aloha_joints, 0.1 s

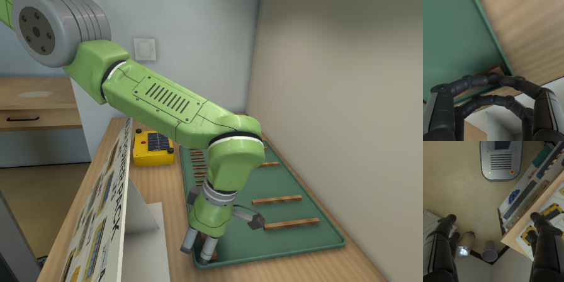R joints -20 -43 87 74 105 165 35, 378 -91 1058, 0 0 -100, 0 100 0, 126, tips 18 -74 147, 18 74 147, -18 74 147, -18 -74 147. L joints 24 45 2 24 150 98 -120, 534 396 823, -17 -8 -98, 41 -91 0, 16, tips 19 16 130, 18 -16 130, -18 -6 130, -18 6 130. Torso joints 829. Base. Camera 743 175 1237, -58 65 -49, 73 68 5
[0.413, 0.777, 0.040, 0.419, 2.622, 1.713, -2.091, 0.12, 0.019, 0.016, 0.130, 0.018, -0.016, 0.130, -0.018, -0.006, 0.130, -0.018, 0.006, 0.130, -0.343, -0.754, 1.525, 1.294, 1.830, 2.878, 0.602, 1.00, 0.018, -0.074, 0.147, 0.018, 0.074, 0.147, -0.018, 0.074, 0.147, -0.018, -0.074, 0.147, 0.829, 0.000, 0.000, 0.000]

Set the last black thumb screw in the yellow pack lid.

[0.413, 0.745, 0.081, 0.440, 2.605, 1.752, -2.108, 0.00, 0.019, 0.008, 0.127, 0.018, -0.004, 0.124, -0.018, 0.007, 0.124, -0.018, -0.007, 0.124, -0.343, -0.755, 1.525, 1.295, 1.830, 2.878, 0.602, 1.00, 0.018, -0.074, 0.147, 0.018, 0.074, 0.147, -0.018, 0.074, 0.147, -0.018, -0.074, 0.147, 0.829, 0.000, 0.000, 0.000]
